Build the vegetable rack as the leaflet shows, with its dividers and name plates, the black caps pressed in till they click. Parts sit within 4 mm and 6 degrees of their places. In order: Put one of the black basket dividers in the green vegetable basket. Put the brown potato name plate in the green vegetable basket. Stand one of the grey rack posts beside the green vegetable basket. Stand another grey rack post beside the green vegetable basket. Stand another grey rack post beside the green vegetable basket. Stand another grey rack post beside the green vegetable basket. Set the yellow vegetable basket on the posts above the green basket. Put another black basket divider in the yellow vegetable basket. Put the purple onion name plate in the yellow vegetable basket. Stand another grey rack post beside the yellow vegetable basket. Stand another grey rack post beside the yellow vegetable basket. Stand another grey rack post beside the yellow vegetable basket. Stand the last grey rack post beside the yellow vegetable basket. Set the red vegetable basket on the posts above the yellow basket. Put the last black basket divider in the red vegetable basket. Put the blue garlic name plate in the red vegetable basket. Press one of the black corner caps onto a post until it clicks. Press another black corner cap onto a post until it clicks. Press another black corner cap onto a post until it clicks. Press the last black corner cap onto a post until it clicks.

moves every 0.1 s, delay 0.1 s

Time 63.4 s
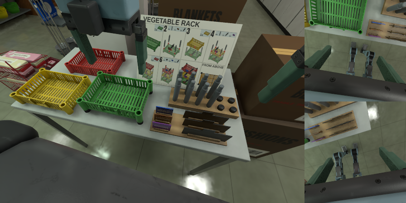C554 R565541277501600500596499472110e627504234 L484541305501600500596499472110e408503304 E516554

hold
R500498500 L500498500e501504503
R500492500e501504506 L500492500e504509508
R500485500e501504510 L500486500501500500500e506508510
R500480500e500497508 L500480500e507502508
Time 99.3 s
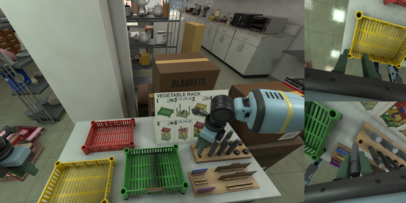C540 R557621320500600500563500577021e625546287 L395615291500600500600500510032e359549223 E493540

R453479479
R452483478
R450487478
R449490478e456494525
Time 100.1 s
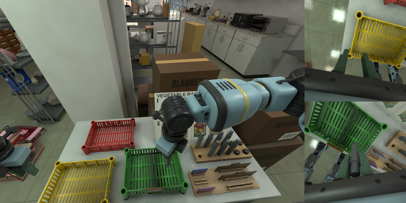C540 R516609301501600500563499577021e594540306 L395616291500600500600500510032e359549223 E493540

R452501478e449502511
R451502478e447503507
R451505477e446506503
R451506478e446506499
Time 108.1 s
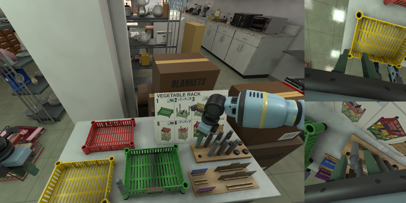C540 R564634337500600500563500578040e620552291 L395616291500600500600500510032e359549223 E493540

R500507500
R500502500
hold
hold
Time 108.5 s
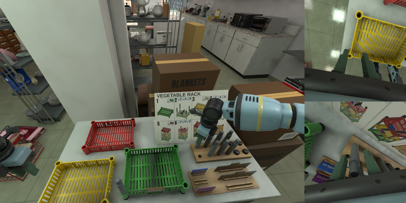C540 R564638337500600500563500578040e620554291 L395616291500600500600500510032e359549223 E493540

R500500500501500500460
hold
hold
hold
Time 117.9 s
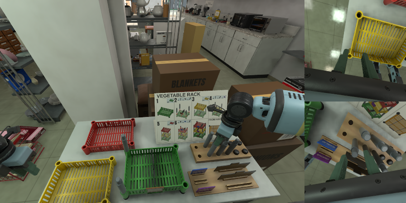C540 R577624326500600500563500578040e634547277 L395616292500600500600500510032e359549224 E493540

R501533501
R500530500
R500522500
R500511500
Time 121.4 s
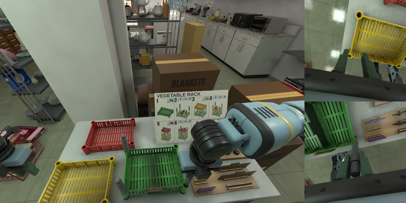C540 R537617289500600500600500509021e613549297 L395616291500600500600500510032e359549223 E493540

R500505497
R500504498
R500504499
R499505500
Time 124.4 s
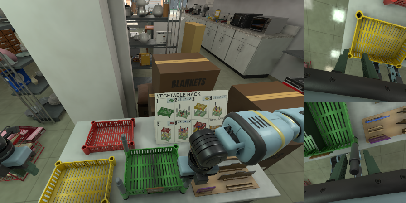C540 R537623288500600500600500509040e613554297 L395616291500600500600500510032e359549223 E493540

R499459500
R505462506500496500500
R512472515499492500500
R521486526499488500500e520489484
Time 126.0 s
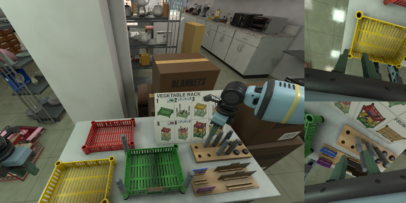C540 R575619336500600500565501576040e629547283 L395616292500600500600500510032e359549223 E493540

R502506503
R500500501501499500500
hold
hold
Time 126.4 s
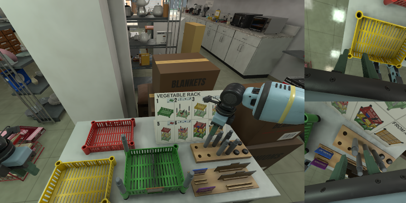C540 R576621338500600500562500578040e628548284 L395616292500600500600500510032e359549223 E493540

R499506499500501500500
R499513499
R500521500
R500525501
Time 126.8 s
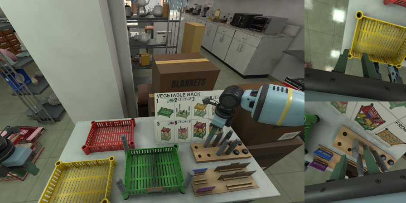C540 R576625338500600500563500578040e628549284 L395616292500600500600500510032e359549223 E493540

R500527500
R500525500
R500520500
R500515500
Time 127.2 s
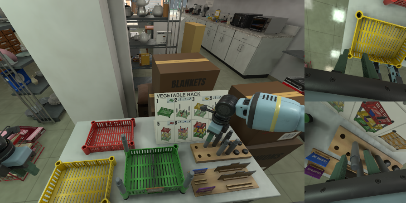C540 R576636338500600500563500578040e626554285 L395616292500600500600500510032e359549223 E493540

R500508500
hold
hold
R500499500500501500460
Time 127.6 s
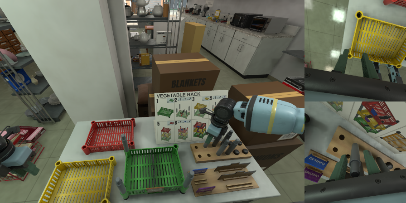C540 R576639338500600500563500578040e626556285 L395616292500600500600500510032e359549223 E493540

Re499496502
hold
hold
R500498500
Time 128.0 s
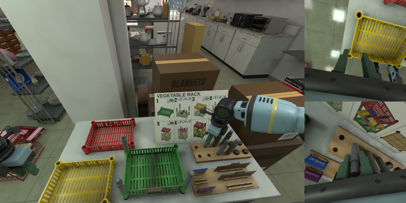C540 R576638338500600500563500577021e626554286 L395616291500600500600500510032e359549223 E493540

R500488500
R498477500
R489468498
R477465496
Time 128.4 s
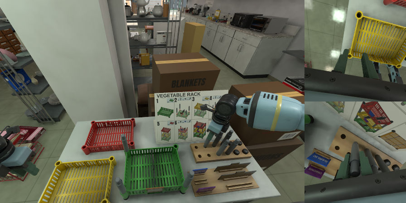C540 R575632338500600500563500577021e626553285 L395616292500600500600500510032e359549223 E493540

R463469493
R453476491e480490519
R448482491
R446484491
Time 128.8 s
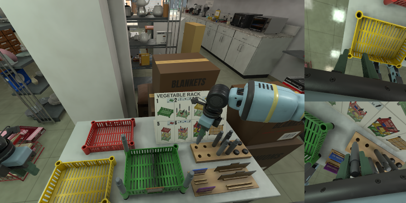C540 R559620335500600500564500577021e622549290 L395616292500600500600500510032e359549224 E493540

R447488490500501500500
R450491491
R462500493e473499516
R476507496
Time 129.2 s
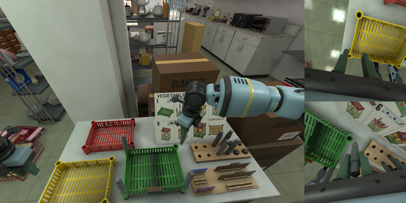C540 R537615331500600500564500577021e609547300 L395616292500600500600500510032e359549224 E493540

R489506498
R497503499
hold
hold
hold
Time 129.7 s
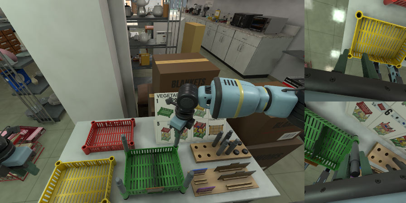C540 R533617330500600500564500577021e603548302 L395616292500600500600500510032e359549224 E493540

R501502501
R502505501
R502506501
R501505501
R500505501
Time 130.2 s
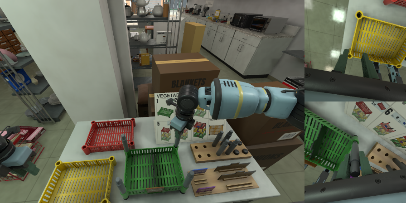C540 R533619330500600500564500577021e604549302 L395616292500600500600500510032e359549224 E493540

R500505500
R500505500
R500505500
R500506500500499499500
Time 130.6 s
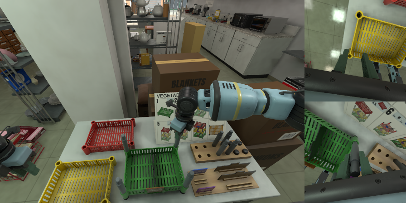C540 R533621330500600500564500577021e604550302 L395616292500600500600500510032e359549224 E493540

R500505500
R501505501
R501505501
R501506500
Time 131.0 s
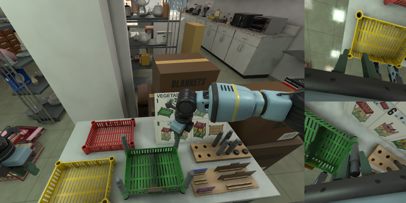C540 R533623330500600500563500577021e603551302 L395616292500600500600500510032e359549224 E493540

R501506500
R501506500
R501505500
R500505500
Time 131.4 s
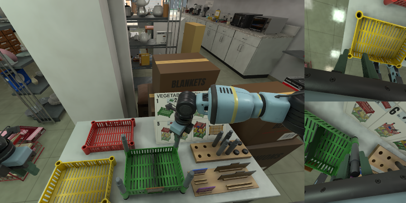C540 R533626330500600500563500577021e603552302 L395616292500600500600500510032e359549224 E493540

R500504500
hold
hold
R500500500500500500500
hold
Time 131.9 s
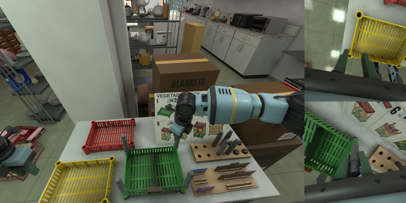C540 R533626331500600500563500577021e603553303 L395616292500600500600500510032e359549224 E493540

hold
hold
R500500500500500500517 L499509500
R500499500 L499520500
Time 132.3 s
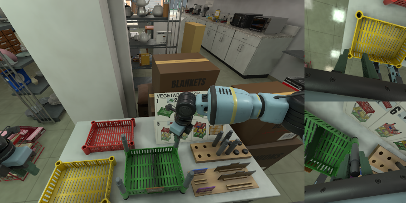C540 R533626330500600500564500577022e603553302 L395617292500600500600500510032e359549224 E493540

R500491500 L499533500
R500480500 L498542501
R500467500 L497546501
R502459500500501500500 L497545501
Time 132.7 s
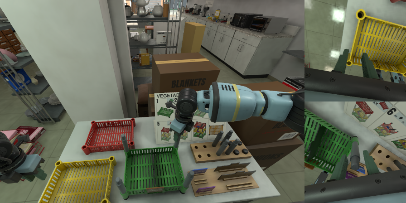C540 R533621330500600500563500577038e603551302 L394632292500600500600500510032e360553226 E493540

R508464498500506500500 L498535500
R515476495499510499500e513486493 L499524500
R521487493499515500500e518490489 L500512500
R524494492500517500500
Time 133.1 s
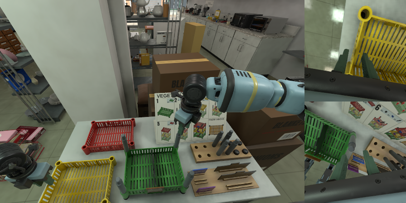C540 R538607329500600500571500570038e607544300 L393646292500600500600500510032e361558229 E493540

R526499492500518500500
R527502492500518500500
R526503493500519500500
R526504492500519500500
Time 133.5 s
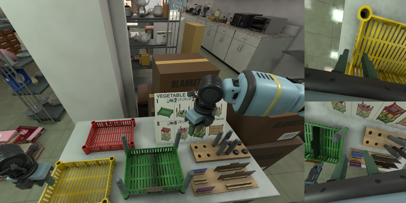C540 R549607326500600500588500548038e617544294 L393646292500600500600500510032e361558230 E493540

R526504492500518500500
R526504492499518500500
R526504492499518500500
R527504493500518500500
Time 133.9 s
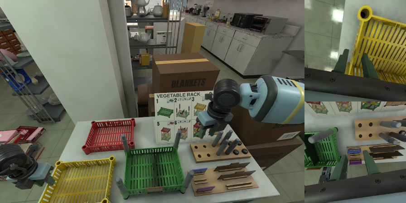C540 R561609322500600500598500519038e628546284 L393646292500600500600500510032e361558230 E493540

R526504493500518499500
R526504492500518499500
R526504492500518500500
R526504492500518500500
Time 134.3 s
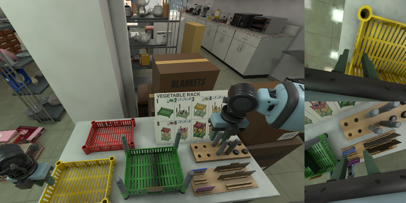C540 R573611319500600500600500492038e635546275 L393646292500600500600500510032e361558230 E493540

R527504492500519500500
R527504492500518500500
R526504492500518500500
R526505492500518500500
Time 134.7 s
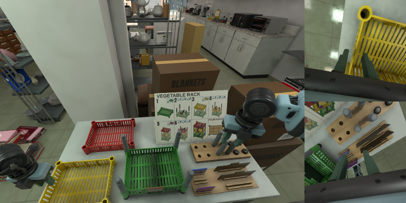C540 R583612316500600500595500468038e640547267 L393646292500600500600500510032e361558230 E493540

R526505493500518500500
R526506493500518500500
R526508492500518500500
R524511492499517500500
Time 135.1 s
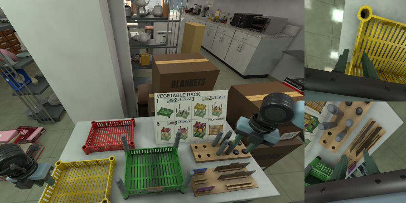C540 R594615313500600500582500443038e645547257 L393646292500600500600500510032e361558230 E493540

R519513495500513500500
R512513497500509500500
R506508498
hold
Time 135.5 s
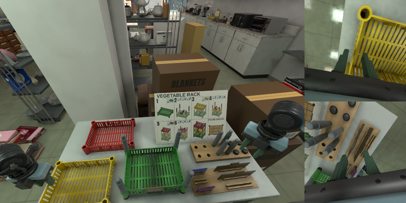C540 R601620311500600500571500430038e647548251 L393646292500600500600500510032e361558230 E493540

hold
hold
L499507501500501501500
L499514502
L499521501
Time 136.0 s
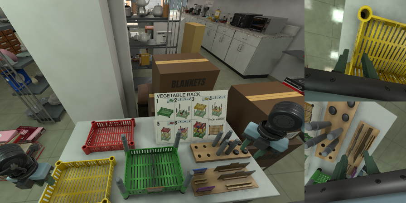C540 R601620311500600500571500430038e647548251 L393647293500600500600500509032e361558230 E493540

L500524500
L499522499
L500516500
L500508500
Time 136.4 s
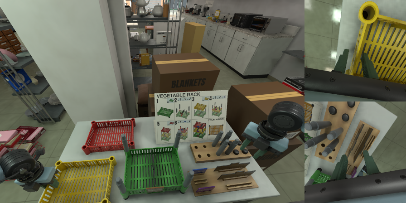C540 R601620311500600500571500430038e647548251 L393657293499600500600501509032e363563233 E493540

R500501500 L500503500
hold
hold
L500500500500500500468
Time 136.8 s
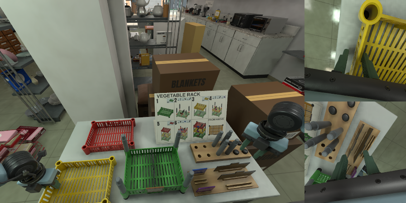C540 R601620311500600500571500430038e647548251 L393659293499600500600501509032e363563234 E493540

hold
hold
hold
hold
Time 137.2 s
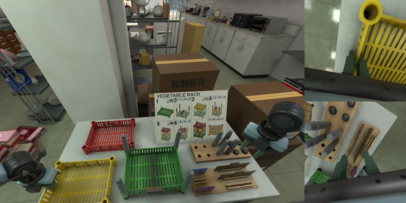C540 R601620311500600500571500430038e647548251 L393659293500600500600500509004e363563234 E493540

hold
L500498500
L500488500
L501476500
L504461501500500499500e494483492
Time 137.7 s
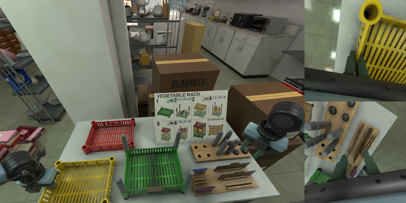C540 R601620311500600500571500430038e647548251 L393657293499600500600501509004e363563233 E493540

L506450501e494480491
L509445502
L512445502
L514447502
